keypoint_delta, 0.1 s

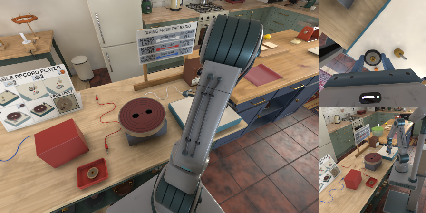R 206 622 502, 0 100 1, 30 -1 95, 51. Base. Camera 735, 0 73 68, 100 0 0

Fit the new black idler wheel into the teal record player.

R500512499503499510497499491
